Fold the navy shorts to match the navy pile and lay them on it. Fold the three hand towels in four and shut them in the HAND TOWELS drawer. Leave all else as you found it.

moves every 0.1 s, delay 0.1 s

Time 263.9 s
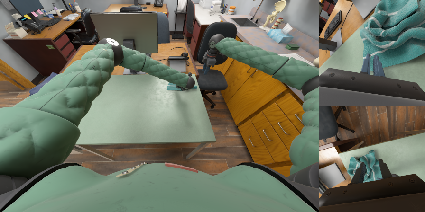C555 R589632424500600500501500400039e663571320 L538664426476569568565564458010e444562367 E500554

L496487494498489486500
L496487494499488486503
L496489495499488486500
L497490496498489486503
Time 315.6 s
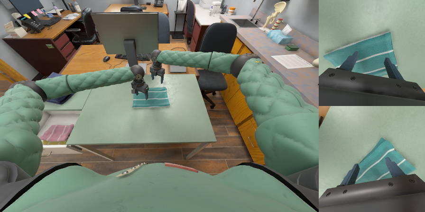C555 R497654424500600501588501452076e606574359 L470654380500600501411500546076e355588328 E500554

R485504495500483500500 L516504498500483500500
R485505494500483500500 L516505498500484500500
R485506494500483500500e480503505 L517507498500484500500
R484507494501483500500 L518507498500484500500
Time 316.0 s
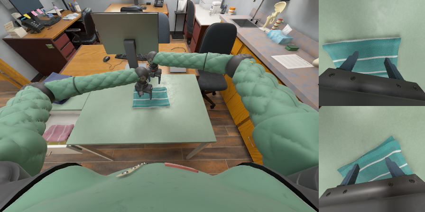C555 R491656422500600500597500475076e600575361 L476657379500600500403500523076e360593330 E500554

R485507495501484500500 L516506499501485500500
R487507495500487500500 L514506498500487500500
R490504496500490500500 L511505499500490500500
R493503496500493500500 L508502499500493500500
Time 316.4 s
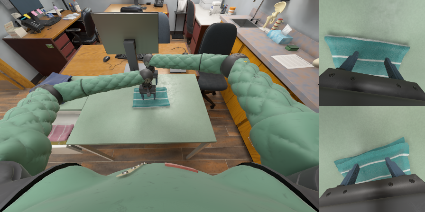C555 R484660420500600500600500497076e595576362 L482660379500600500400500502076e365598332 E500554

L505500499
R500499498500499501500
hold
hold
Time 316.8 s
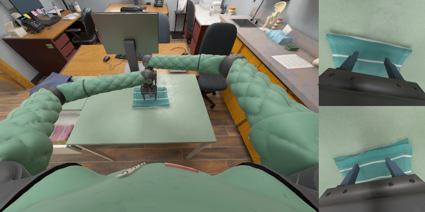C555 R483661419499600500600501501076e593577362 L484661379500600500400500498076e367600333 E500554

R500504498500499500500 L501503499500499500500
R500509498 L502509498e504503502
R500515497500498499500 L502515497500498500500
R500518497500497499500 L503518497501497501500
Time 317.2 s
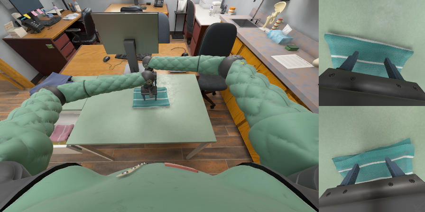C555 R483663419499600500600501503076e593578362 L484663379500600500400500497076e367600333 E500554

R499520496500496500500 L503520497501496501500
R499519496500496500500 L503519497500497500500
R499514497e488509500 L502514498500498500500
R499510497500498500500 L502509498500499500500
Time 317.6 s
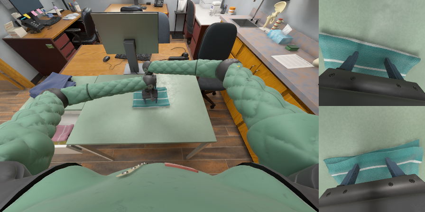C555 R482672418500600500600500508076e591582361 L485672378500600500400500492076e369604332 E500554

R501503499 L502504498
hold
hold
hold
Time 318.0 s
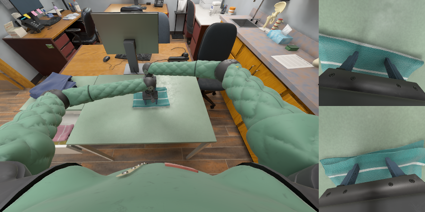C555 R482674418500600500600500509076e590583361 L485674378500600500400500491076e369606331 E500554

R501499499
R500500499 L501500500
R500501499 L501501500
R501502499 L501502499
R501502499 L501502499
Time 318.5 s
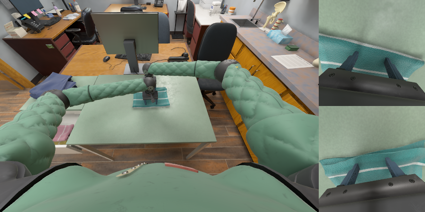C555 R482675418500600500600500509076e590583361 L485675378500600500400500492076e370606331 E500554

R501502499 L501502499
L501502499
hold
R501502499500500500490 L501501499500499500490
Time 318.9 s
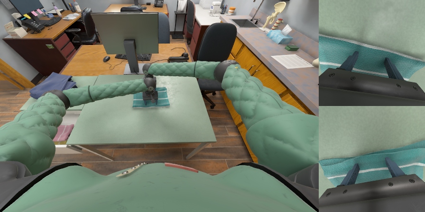C555 R482675418500600500600500509076e590584362 L485676379500600500400500492076e370606331 E500554

R501502499500500500490 L501502499500499500490
R501501499500500500490
hold
R501502499500500500490 L500501499500500500491
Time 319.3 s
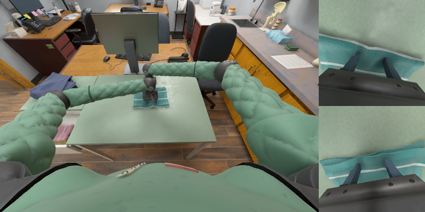C555 R482675418500600500600500509066e589584362 L485676379500600501400500491066e370607331 E500554

R501502499500500500490
R501501498500500500503 L500502499500500500503
hold
R501502499500500500490 L501501499500500500492
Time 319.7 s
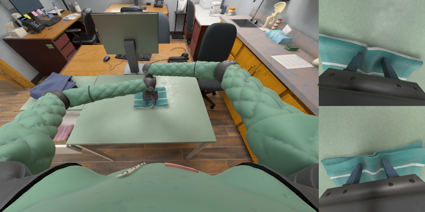C555 R482675418500600500600500509059e589584362 L485676379500600501400500491057e370607331 E500554

R501502499500500500490 L501501499500500501490
R501501499500500500490 L500502499500500501490
L500502499500500500500
R501501498500500500490 L500501499500500500490
